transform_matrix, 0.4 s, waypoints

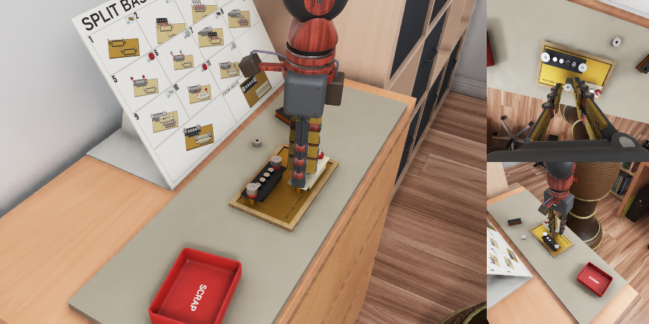R 597 208 848, -1 0 -100, 12 -99 0, 26. Camera 481 785 1335, 26 -73 -63, -94 -34 0
matrix: 0.993 0.121 -0.010 0.597 0.121 -0.993 -0.003 0.208 -0.010 0.002 -1.000 0.848; gripper: 0.026

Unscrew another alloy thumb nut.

matrix: 0.803 -0.595 -0.006 0.597 -0.595 -0.803 0.001 0.208 -0.006 0.003 -1.000 0.848
